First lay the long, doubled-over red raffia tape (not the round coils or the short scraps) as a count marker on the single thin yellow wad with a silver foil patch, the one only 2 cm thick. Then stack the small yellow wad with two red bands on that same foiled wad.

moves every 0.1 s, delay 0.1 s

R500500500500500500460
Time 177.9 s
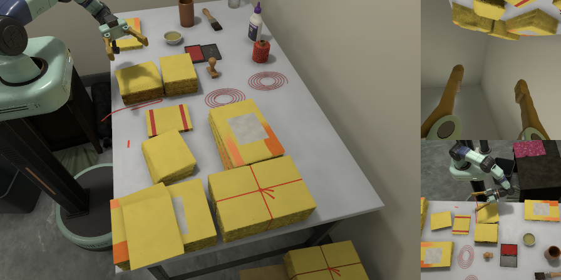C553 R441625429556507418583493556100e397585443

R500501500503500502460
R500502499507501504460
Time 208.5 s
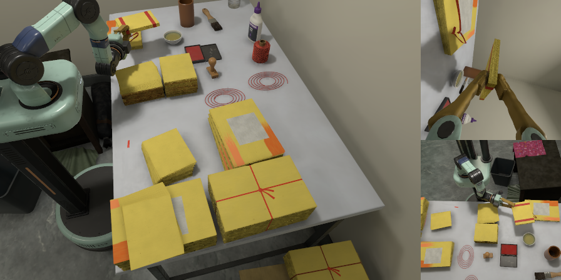C553 R420645492509503600497400504013e413593432

R464504544500504500500
R460505541500505500500
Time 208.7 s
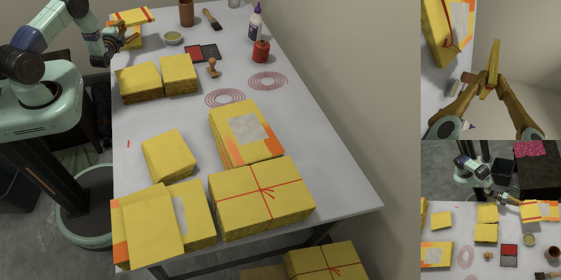C553 R413646502512503599497400504013e404593438

R458505538501506500500
R455506534501507501500
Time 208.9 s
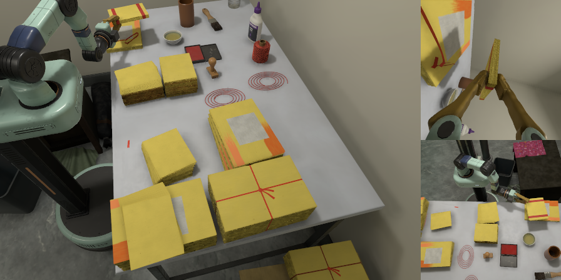C553 R405647511515503599497400504013e394595442

R454507531501507501500
R456507525502506501500
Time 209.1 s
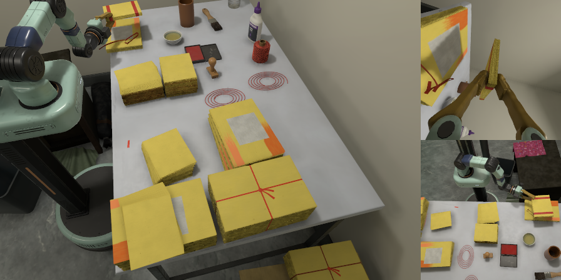C553 R396648519521502598498400503013e383599444

R461507520502506501500
R469506515501505501500
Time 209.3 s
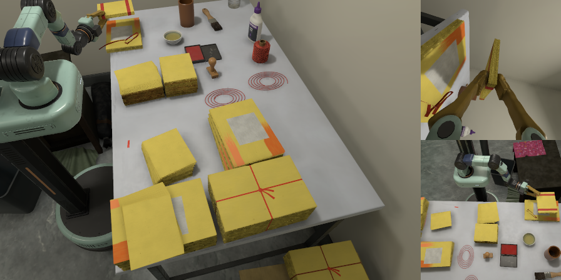C553 R387650525526501597499400501013e375604445

R477504510500503501500
R487502505500501500500
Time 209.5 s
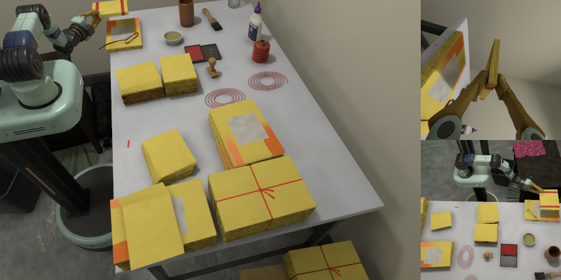C553 R380651528531500595500400500013e369609444

hold
hold
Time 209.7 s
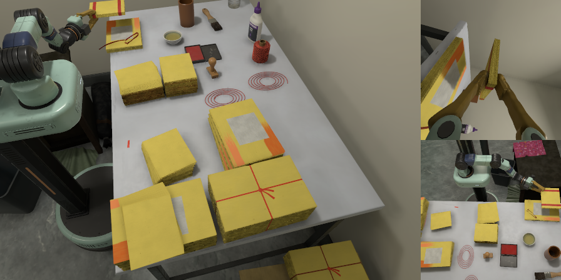C553 R377651530532501595500400501013e367611443

hold
R500500500501500500500
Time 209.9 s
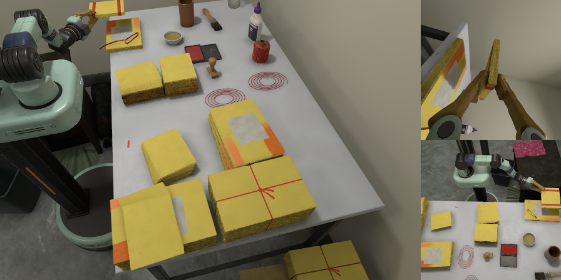C553 R377652530531501595500400501013e367611443

R500504500e500505499
R500511500e500512500
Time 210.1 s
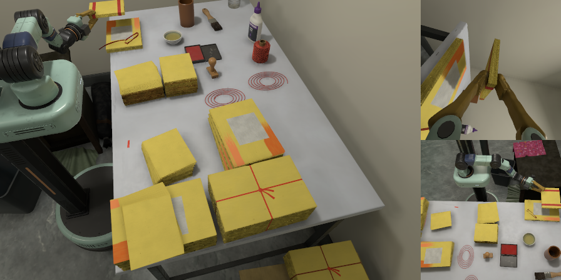C553 R377652530531500595500400500013e367612443

R500519499e500519500
R500525500e500525500
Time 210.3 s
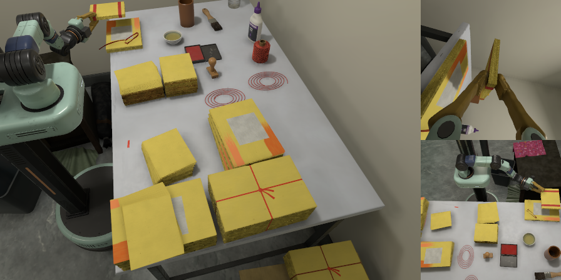C553 R377655530531500595500400500013e367614443

R500528500e500529500
R500528500e500529500
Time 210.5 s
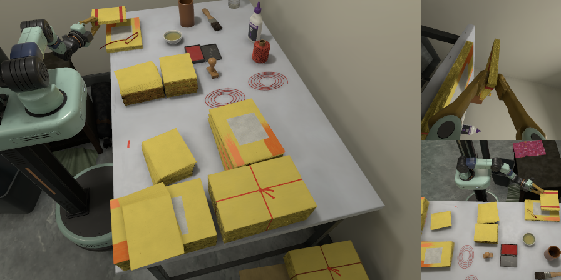C553 R377661530531500595500400500013e367619443

R500526499e500527500
R500524499e500524500
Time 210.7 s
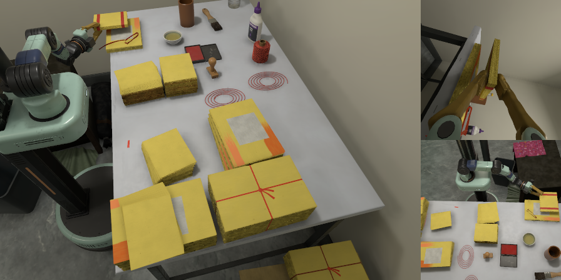C553 R377667530531500595500400500013e367626443

R500519500e500519500
R500511500e500511500
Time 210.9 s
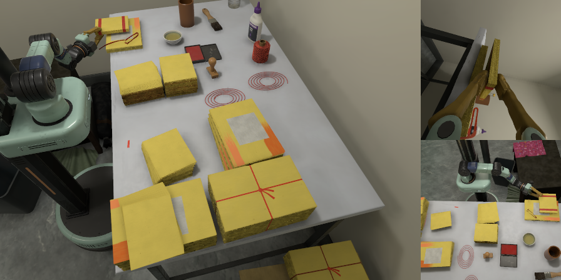C553 R377672530531500595500400500013e367631443

hold
hold
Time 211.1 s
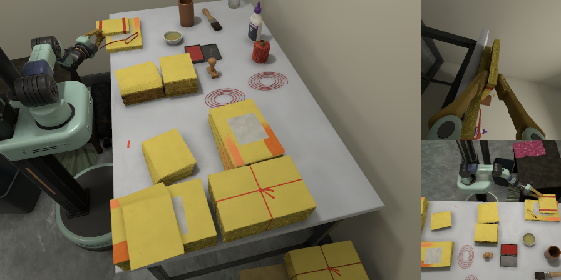C553 R377674530531499595500400499013e367634443

hold
hold
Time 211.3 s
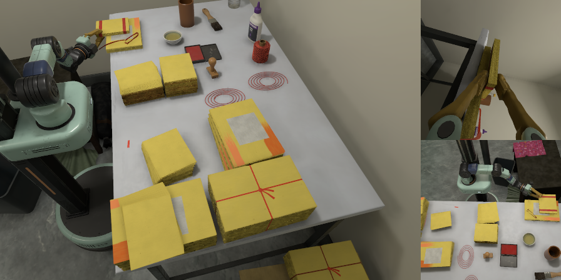C553 R377673530531500595500400500013e367634443

hold
R500501500499500500513
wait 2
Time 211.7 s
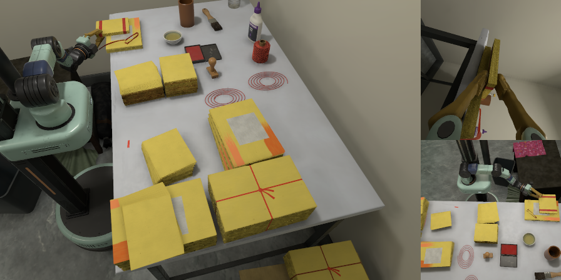C553 R377674530531500595499400500013e367634443

hold
hold
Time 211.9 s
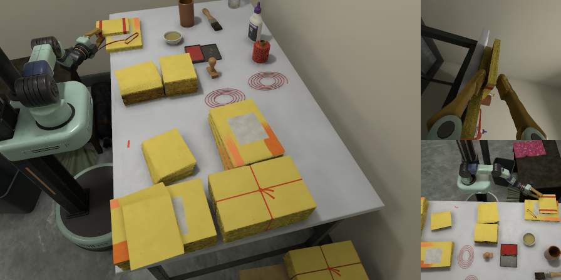C553 R377674530531500595499400500026e367634443

hold
R496500498
R484501496
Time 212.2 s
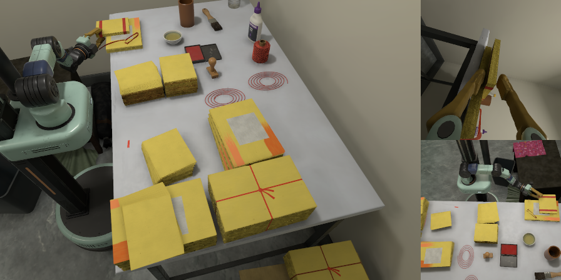C553 R377674530531500595500400500026e367634443

R474501494
R472500495
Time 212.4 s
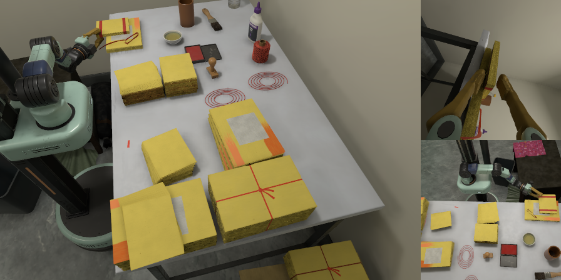C553 R374674529531500595500400500026e365634443

R478497501
R487494512498500501500
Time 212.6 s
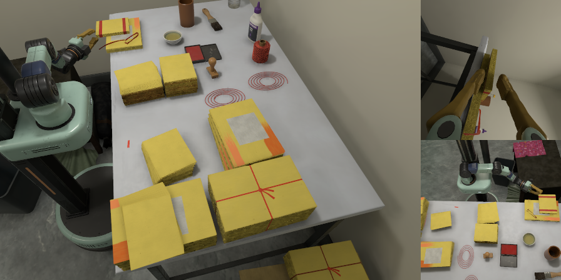C553 R368674528531500595500400500026e362635441

R493491521496500502500
R496489525495500502500
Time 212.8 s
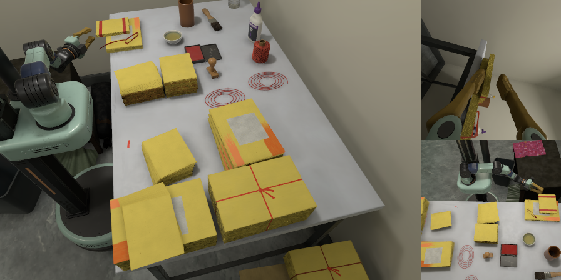C553 R365673529532501595500400501026e360636441

R497489523496500501500
R498493513
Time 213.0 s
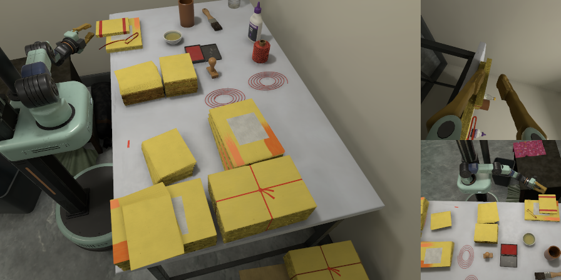C553 R364671535532505595502400505026e361639441

hold
R500500501500499500500
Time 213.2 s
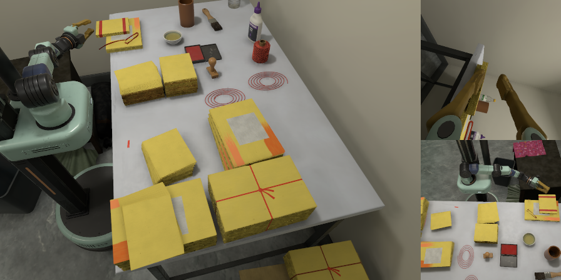C553 R364669539532507594502400507026e362643440

hold
R501500500
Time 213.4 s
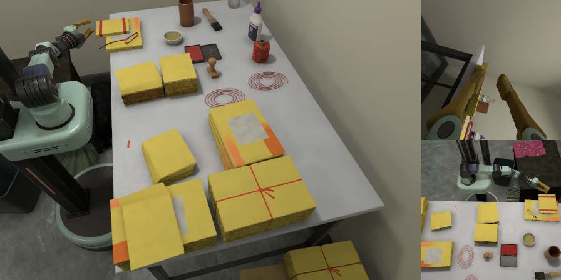C553 R363669539532507595502400507026e362643440

R508500501
R518499504
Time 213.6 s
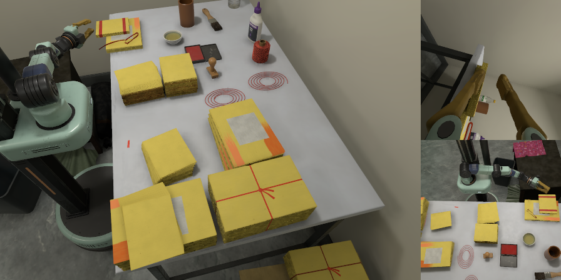C553 R363669539531507595502400507026e362642440

R525499506
R527499506
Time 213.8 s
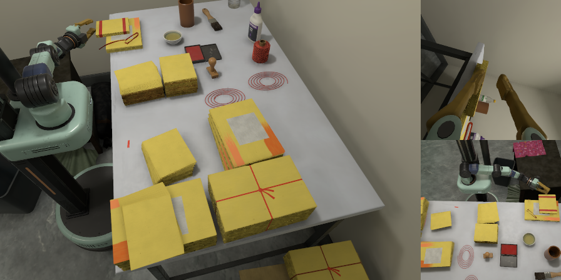C553 R367669540531507595502400507026e363641441

R525500505
R520500504
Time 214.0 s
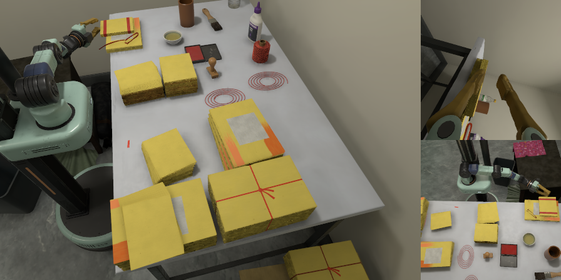C553 R373669541531507595502400507026e366639443

R502497500
R479494494
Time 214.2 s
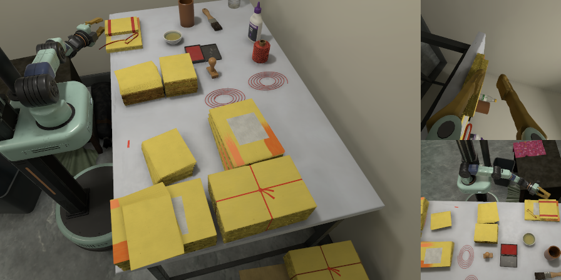C553 R377669542531507595502400507026e369639443

R463487491
R460477491
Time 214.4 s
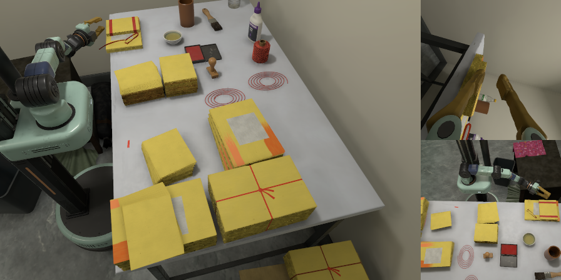C553 R374668541531507595502400507026e367638443

R464473492
R469475493
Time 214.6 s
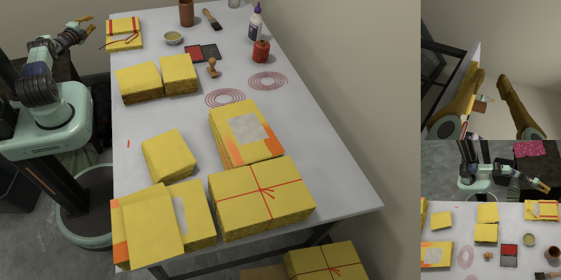C553 R365663539532507595502400507026e362634442

R480484495
R491493498
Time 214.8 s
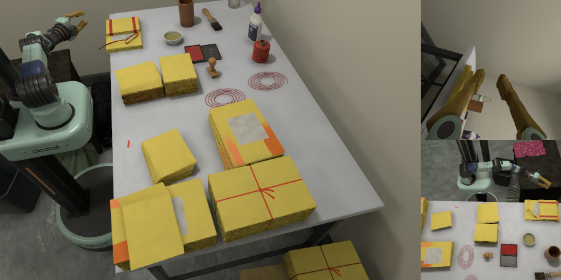C553 R358658538532507595502400507026e359631440

hold
hold
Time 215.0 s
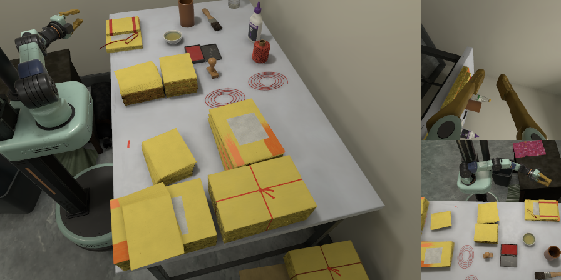C553 R356656537532507595502400507026e358631440

hold
hold
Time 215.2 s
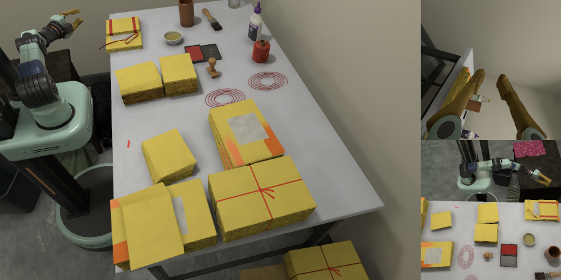C553 R356656537532507595502400507026e358631440

hold
hold
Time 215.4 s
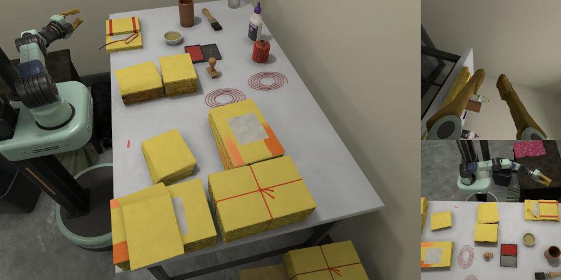C553 R356656537532507595502400507026e358631440

hold
hold
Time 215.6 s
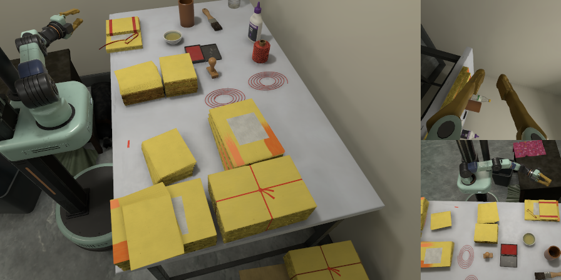C553 R356656537532507595502400507026e358631440

hold
hold
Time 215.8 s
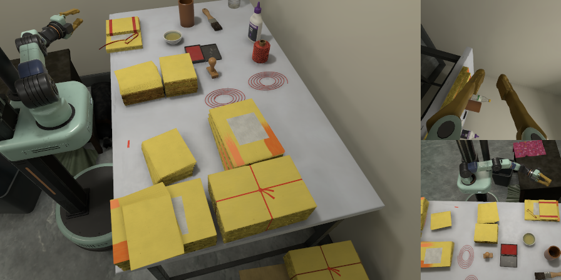C553 R356656537532507595502400507026e358631440

done
